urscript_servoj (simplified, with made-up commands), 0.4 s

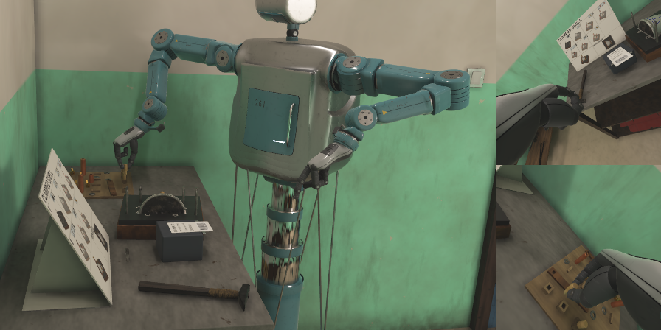R joints 6 98 -54 125 9 -45 110, 310 -472 941, 0 0 -100, 88 -48 0, 0, tips 15 36 124, 16 57 126, 6 45 64. L joints 60 93 -75 128 62 -41 29, 379 359 1052, 0 0 -100, -95 30 0, 0, tips 33 -78 95, 29 -110 121, 5 -40 64. Torso joints 423. Base. Camera 1724 1169 1535, -76 -59 -26, -63 78 6
right: servoj([0.1065, 1.7075, -0.9445, 2.1779, 0.1494, -0.7846, 1.9262])
right: rq_move(255)
right: set_thumb([0.015, 0.036, 0.124])
right: set_index([0.016, 0.057, 0.126])
right: set_middle([0.006, 0.045, 0.064])
left: servoj([1.0529, 1.6232, -1.3106, 2.2401, 1.0884, -0.7156, 0.5099])
left: rq_move(255)
left: set_thumb([0.033, -0.078, 0.095])
left: set_index([0.029, -0.110, 0.121])
left: set_middle([0.005, -0.040, 0.064])
set_torso([0.423])
set_base([0.000, 0.000, 0.0000])

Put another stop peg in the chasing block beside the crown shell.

right: servoj([0.2174, 1.4565, -0.7570, 2.2519, 0.3818, -1.0573, 1.5145])
right: set_thumb([0.016, 0.041, 0.122])
right: set_index([0.017, 0.051, 0.123])
left: servoj([1.0528, 1.6234, -1.3107, 2.2396, 1.0894, -0.7148, 0.5088])
set_base([0.000, 0.000, -0.0002])
